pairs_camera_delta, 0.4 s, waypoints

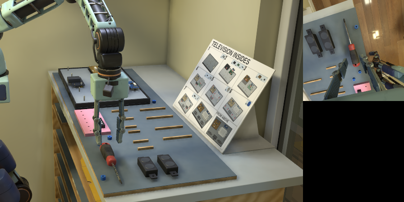R -122 100 1316, -4 93 36, -95 8 -30, 46. Base. Camera 644, 4 -94 -35

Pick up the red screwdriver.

position x=-1 y=+4 z=+1 rotation rx=+0.0 ry=+0.0 rz=+0.1 | base forward=+0 left=+0 turn_left=+0.0
